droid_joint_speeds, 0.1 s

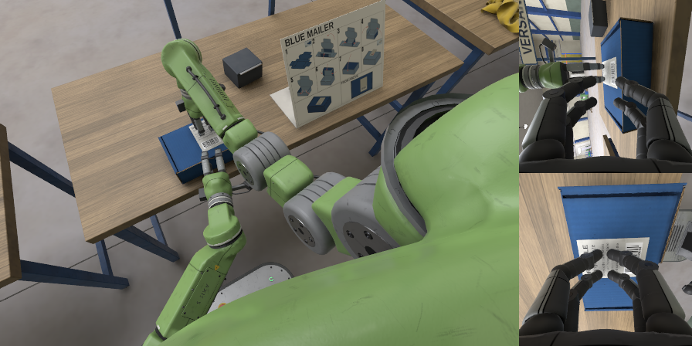R joints -9 25 34 49 52 -137 -121, 612 -115 902, 0 0 -100, -100 -3 0, 5, tips 18 -11 147, 18 10 147, -18 10 146, -18 -13 148. L joints -56 -34 41 89 -45 -54 78, 467 -91 927, 92 -25 -29, -28 7 -96, 26, tips 18 21 147, 18 -21 147, -18 -21 147, -18 21 146. Torso joints 720. Base. Camera 90 -31 1547, 40 -22 -89, -48 -88 0

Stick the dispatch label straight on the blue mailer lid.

[-0.01, -0.18, -0.03, 0.15, -0.06, 0.09, -0.06, 0.97, 0.000, 0.000, 0.000, 0.000, 0.000, 0.000, 0.000, 0.000, 0.000, 0.000, 0.009, -0.005, -0.01, -0.02, -0.01, 0.02, -0.01, -0.01, 0.03, 0.79, 0.000, 0.000, 0.000, 0.000, 0.000, 0.000, 0.000, 0.000, 0.000, 0.000, 0.000, 0.000, 0.000, 0.000, 0.000, 0.00]
